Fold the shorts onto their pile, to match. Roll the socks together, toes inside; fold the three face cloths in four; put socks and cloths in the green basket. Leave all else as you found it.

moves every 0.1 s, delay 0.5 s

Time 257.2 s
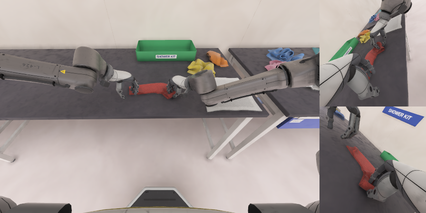C549 R516619372486597520443476578018t516533635i525567636m506568636r488568632e614542313 L461606356500600500426500433040t514477634i525421635m506421635r489421632e369528296 E500549

R499502501t501504499i499494499m500494500r500495500
R499502501i499497499m500494500r500494500
Rt502513496i498492497m500497498
Rt504531488i497483493m500493495
R500503499t506545478i495476488m500489493
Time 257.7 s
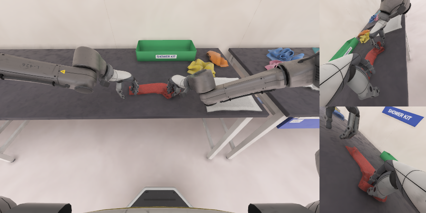C549 R515619373486597520443475578007t516537636i526560637m506562636r488558631e614543314 L461606356500600500426500433040t514477634i525421635m506421635r489421632e369528296 E500549

Rt507547475i493473487m499487493
Rt507546475i492475487
Rt507546475i493474487
Rt506545475
Rt506545475
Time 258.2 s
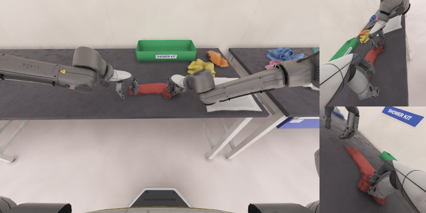C549 R514619373486597521443475578004t516538635i526558636m506559635r488553632e613543314 L461606356500600500426500433040t514477634i525421635m506421635r489421632e369528296 E500549

R500499499t506545475
R500496499496498498500t506545475
R500493499493496495500t506545475
R500488499490495492500t506545475
R499483499488495490500t506545475
R499483500487494489500t506545475
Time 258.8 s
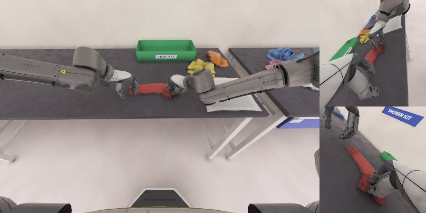C549 R514619373486597521443475578002t517540635i527558636m505560635r488553632e613543314 L461606356500600500426500433040t514477634i525421635m506421635r489421632e369528296 E500549

R498486501487494489500t506545475
R497491501489495490500t506545475
R499492504493497491500t506545475e433453498
R500492507496498492500t506545475e449472498
R499495505495497492500t506545475e465490502
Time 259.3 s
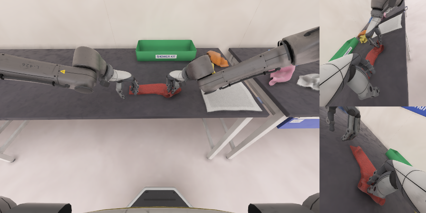C549 R514614372496600504435494576001t517541635i527557636m505559635r488553632e604525316 L461606356500600500426500433040t514477634i525421635m506421635r489421632e369528295 E500549

R496497502491495490500t506545475
R494498501487494488500t506545475
R494497503486493487500t506544475
R494498504487492486500t506544475
R493499504488492486500t506544475
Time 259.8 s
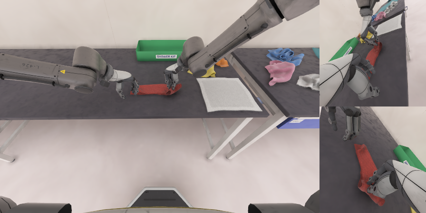C549 R515610375512599490430515570001t517541635i527557636m505559635r488552632e576498315 L461606356500600500426500433040t514477634i525421635m506421635r489421632e369527295 E500549

R492501505490492485500t506544475
R492503506491492485500t506544475
R491505506491492485500t506544475
R491507506491492485500t506544475e450533509
R490508506492491485500t506544475
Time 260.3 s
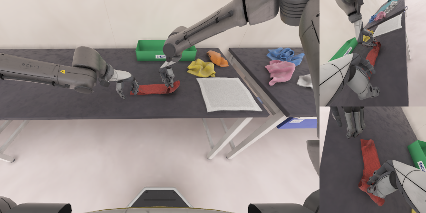C549 R512608376535590473429544555001t517541635i527557636m505559635r488552632e569507321 L461606355500600500426500433040t514477634i525421635m506421635r489421632e369527295 E500549

R490508505492491486500t506544475
R491508505493493488500t506544475
R494507504495495490500t506544475
R496506502497496493500t506544475
R499502499499497496500t506544475
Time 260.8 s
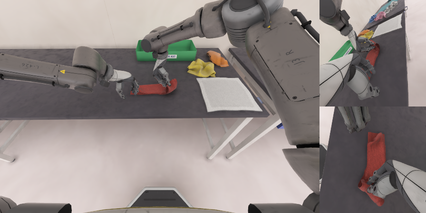C549 R509610380561572466438570536001t517541635i527557636m505559635r488552632e549521327 L461606355500600500426500433040t514477634i525421635m506421635r489421632e369527295 E500549

R501500498t506544475
Rt506544475
Rt506544475
Rt506544475
Rt506544475
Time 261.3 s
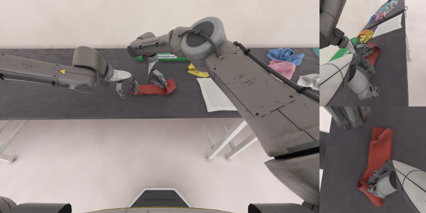C549 R505614382575556466448583522001t517542635i527557636m505559635r488552632e529538327 L461606355500600500426500433040t514477634i525421635m506421635r489421632e370527295 E500549

R501499497t506544475
Rt506544475
Rt506544475
Rt506544475
Rt506544475
Rt506544475
R500500498500499501500t506544475
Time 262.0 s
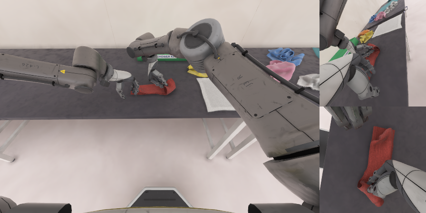C549 R505613382576556467449583522001t517542635i527557636m505559635r488552632e528538327 L461606355500600500426500433040t514477634i525421635m506421635r489421632e370527295 E500549

R497500498501496503500t506544475
R495501498502494504500t506544475
R494500499502494505500t506544475
R494501499502495505500t506544475
R494502499502495505500t506544475
R494502499501494505500t506544475
R494501499501494505500t506544475
R496500499501496504500t506544475e498500500
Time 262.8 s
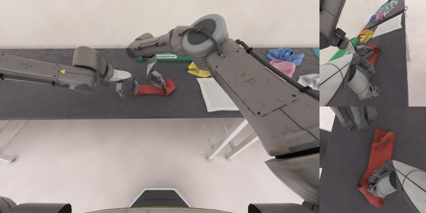C549 R503614382576559472444580520001t517542635i527557636m505559635r488552632e530537327 L461606355500600500426500433040t514477634i525421635m506421635r489421632e370527295 E500549

Rt506544475
Rt506544475
Rt506544475
Rt506544475
Rt506544475
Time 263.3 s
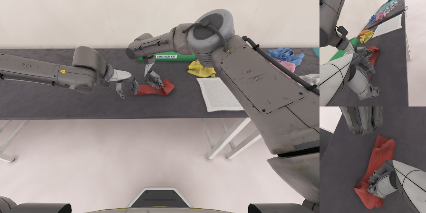C549 R499616383572566481436575516001t517542635i527557636m505559635r488552632e533534328 L461606355500600500426500433040t514477634i525421635m506421635r489421632e370527295 E500549

Rt506543476
R501499499501499501500t504532484i495482491m501492495r500504500
R501498499501499502500t500509495i497499497m501502498r500509500
R501498499501499503500t499492499i498512500m501509500r500520502
R500498499501500503500t498488500i495516500m501509500r500515500
R501497499501500503500t498486501i497512500m501509501
R500497499501500504500t499492501i498505500m500503501
R498497499501500505500t500498500i499500500
R495497500501500506500t500501500i500498500m500499500
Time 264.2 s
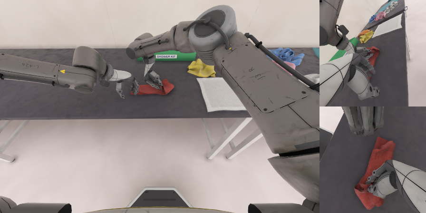C549 R499616383571568483434574516000t517543634i530555635m506560635r488554632e533532327 L461606355500600500426500433040t514477634i525421635m506421635r489421632e370527295 E500549

R493497501502500506500
R492497501502500506500
R492497500502500506500
R494495500502500507500
R497489500502500511500
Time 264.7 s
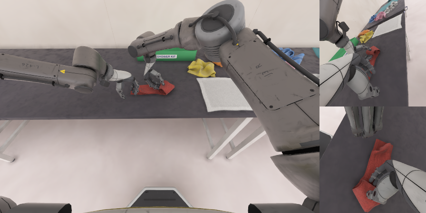C549 R498615384567573484429569517025t515530634i524571635m506571636r488570632e537530328 L461606355500600500426500433040t514477634i525421635m506421635r489421632e370527295 E500549

R501483499503500515500e529485501
R503480499504501517500
R504480498504500517500
R508485497504499516500
R513491496503498516500
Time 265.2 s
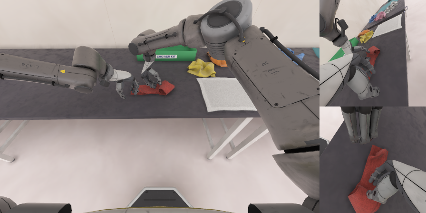C549 R493614385558580487422560519022t515531634i525570635m507570635r488570632e540529328 L461606355500600500426500433040t514477634i525421635m506421635r489421632e370527295 E500549

R516495495503498516500
R517496495503498515500
R517495495503498515500e540508495
R516495495503498515500e539512494
R517496495502498516500e539517494
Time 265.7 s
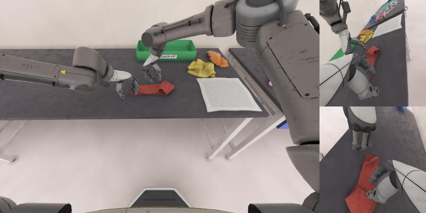C549 R493606385534594493409535521022t515531634i525570635m507570635r488570632e559521328 L461607355500600500426500433040t514477634i525421635m506421635r489421632e369528295 E500549

R517497495502497516500
R517497495502497516500
R515497495502498514500
R510497497501499509500
hold
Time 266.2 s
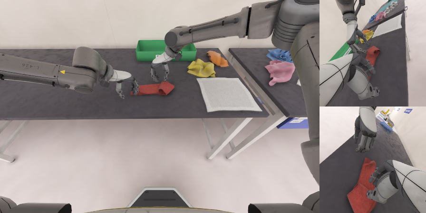C549 R500604383508600499402508519022t515531634i525570635m507570635r488570632e581522325 L461606355500600500426500433040t514477634i525421635m506421635r489421632e369528295 E500549

hold
hold
hold
hold
R504502498501504501500t500498500i500502500m500502500r500502500
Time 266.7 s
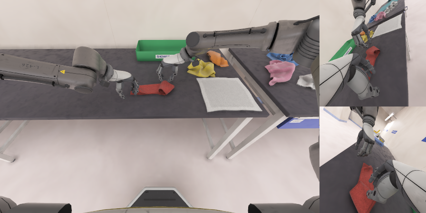C549 R506603382483599503403483515022t515531634i525570635m507570635r488570632e599531320 L461606355500600500426500433040t514477634i525421635m506421635r489421632e369528295 E500549

R507505497501509502500
R510509496501515502500
R510511496501517502500e494468494
R507513495501518503500
R505514495501518503500
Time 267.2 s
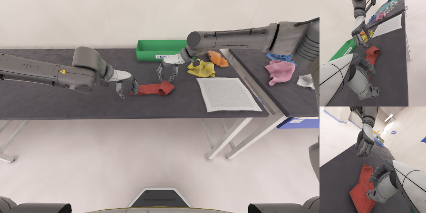C549 R506603382483599503403483515022t515531634i525570635m507570635r488570632e599532320 L461606355500600500426500433040t514477634i525421635m506421635r489421632e369528295 E500549

R505515496501516502500
R505514499502513501500
R503515500501508500500
R502515500501503500500
R502514499
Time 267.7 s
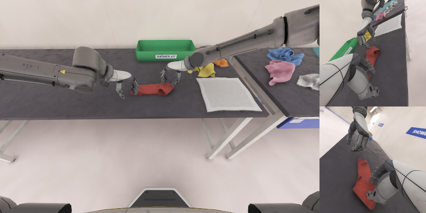C549 R510608381480598508410479538026t515529634i525572635m507572635r488572632e597518317 L461606355500600500426500433040t514477634i525421635m506421635r489421632e369528295 E500549

R501510499
R500504499
hold
hold
R500501499
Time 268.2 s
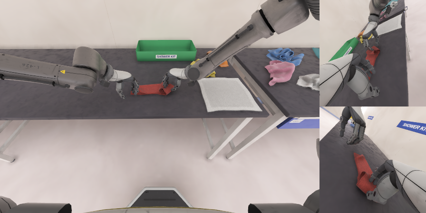C549 R512617380479597514419475554026t515529634i525572635m507572635r488572632e578505319 L461606356500600500426500433040t514477634i525421635m506421635r489421632e369528295 E500549

hold
Rm499500500
hold
hold
R500501498
hold
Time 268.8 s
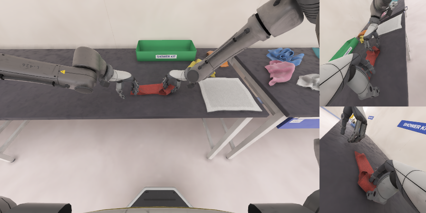C549 R512618381479597514419475554026t515529634i525572635m507572635r488572632e577507320 L461606356500600500426500433040t514477634i525421635m506421635r489421632e369528295 E500549

R500501499
Ri501500500m501500500
hold
R501501499
hold
Rm500501501
R500501498i500500501
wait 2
Rt500501500i500497500m500499500r500498500
R499501499t501504500i500494499m500495500r500494500
R499501500i500493499
R498501500t501504500i500493499m500495500r500494500
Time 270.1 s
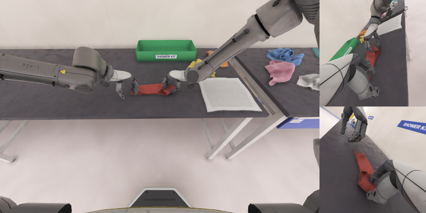C549 R512619381479597514419475554026t515529634i525571636m507572635r488572632e577507320 L461606356500600500426500433040t514477634i525421635m506421635r489421632e369528296 E500549

R499501500t501504500m500495500r500494500
R499501500i499495500m500495500r500494500
R499502500t501504500i499495500m500495500r500494500
R498502500t501504500i499494500m500495500r500494500
R498501500t501504500i500493500m500495500r500494500
Rt501505500i500493499m500495500r500494499
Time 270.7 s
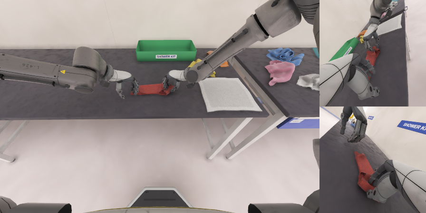C549 R511619381479597514419475554017t516533634i525565635m507567635r488566632e576507320 L461606356500600500426500433040t514477634i525421635m506421635r489421632e369528296 E500549

R499502500t501506500i500492499m500494500r500494499
Rt501506500i500493499m500494500
Rt501507499i499494498m500494499
Rt501505499i499497499m499498499
R501502498t502520493i497490496m499494497
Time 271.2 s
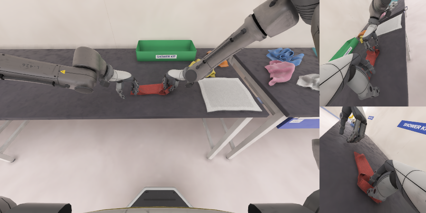C549 R510618382479597514419475553007t516536635i525559636m507560636r488556632e575507320 L461606356500600500426500433040t514477634i525421635m506421635r489421632e369528296 E500549

Rt504535485i495481492m499490495
Rt507546475i493474487m499487493
Rt506543476
Rt506543476i493474486
Rt506542476
Rt506542476m499487493
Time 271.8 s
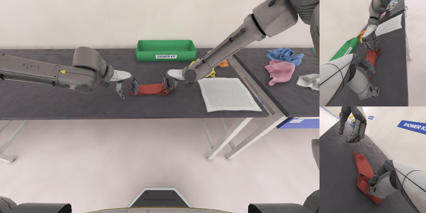C549 R509618382479597514419475553001t516538635i525555636m506555635r488551631e575507321 L461606356500600500426500433040t514477634i525421635m506421635r489421632e369528296 E500549

Rt506542476
Rt506541476
Rt506541476m503490494
Rt506541476
Rt506541477
R504501498499499499500t506541477
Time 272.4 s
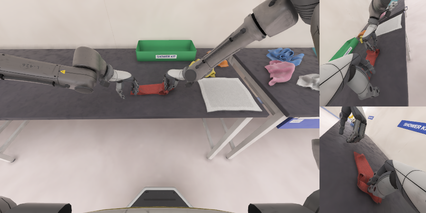C549 R510618382479597514419475553000t517543634i526555636m505554635r488551631e575507320 L461606356500600500426500433040t514477634i525421635m506421635r489421632e369528296 E500549

R510500498498498498500t506541477
R515498498498496497500t506541477i492473486
R519497497498495497500t506541477
R517495496498494497500t506541477
R515494497497494496500t506540477
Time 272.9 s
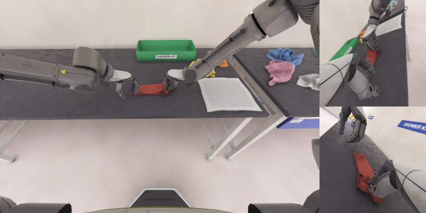C549 R510618382479597514419475553000t517543634i526555636m504552634r488551631e575507320 L461606356500600500426500433040t514477634i525421635m506421635r489421632e369528296 E500549

R511493498497494495500t506540477
R507493499498495495500t506540477
R502491499497494492500t506540477
R498489499495493488500t506540477
R495488499494493486500t506540477
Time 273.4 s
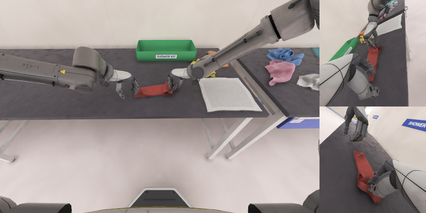C549 R516617381483598509414481548000t517544634i526556636m504553635r488551631e588511318 L461606356500600500426500433040t514477634i525421635m506421635r489421632e369528295 E500549

R493487499495493485500t506540477
R492488499495492485500t505540477
R492489498495492485500t505540477
R493492498495493485500t505540477
R492494499495493485500t505540477
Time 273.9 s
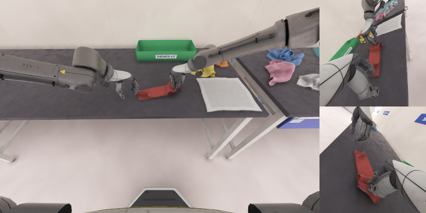C549 R520613380497600502408496539000t518544634i526556636m504553635r488551631e598519317 L461606356500600500426500433040t514477634i525421635m506421635r489421632e369528295 E500549

R492497500496492485500t505540477
R491500499498492484500t505540477
R490501498499492484500t505539477
R489501498500491485500t505539477e460501507
R489501498500491485500t505539477e459503506
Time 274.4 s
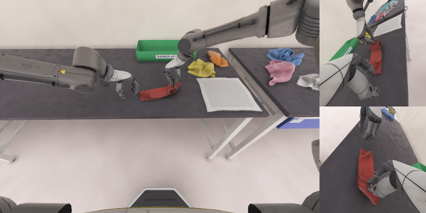C549 R517608380523597494406524526000t518545634i526556636m504553635r488551631e586517322 L461606355500600500426500433040t514477634i525421635m506421635r489421632e369528295 E500549

R488502498499491485500t505539477e458506505
R487503498499491485500t505539477
R487504498499491485500t505539477
R487505498500492486500t505539478
R488505498500493487500t505539478
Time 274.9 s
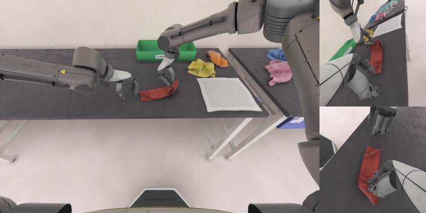C549 R514608380548588494413548513000t518545634i526556636m504553635r488551631e568517326 L461606355500600500426500433040t514477634i525421635m506421635r489421632e369528295 E500549

R491505498500494489500t505539478
R493504498499495492500t505539477
R496502499500497496500t505538477
R499500499t505538477
Rt505538477
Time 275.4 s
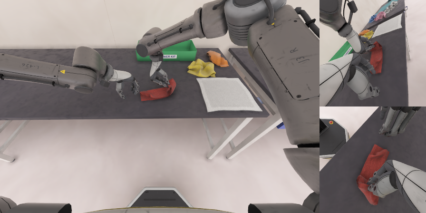C549 R507609380571570504430571498000t518546633i526556636m504553635r488551631e548520327 L461606355500600500426500433040t514477634i525421635m506421635r489421632e370527295 E500549

R501499498500500500500t505538478
Rt505538478
R498501497500497501500t505538478
R495503496500494502500t505538478
R492504495500493503500t505538478
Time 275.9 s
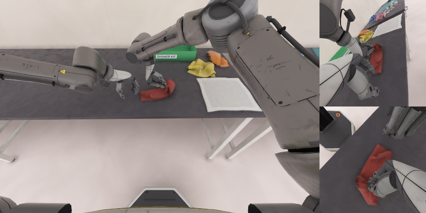C549 R504611380579561508439579493000t518546633i526556636m504554635r488551631e539524327 L461606355500600500426500433040t514477634i525421635m506421635r489421632e370527295 E500549

R492505495500493503500t505538478e497502500
R492505495500493503500t505538478
R492505495499493503500t505538478
R492505495499493503500t505538478
R492505495499493502500t505538478
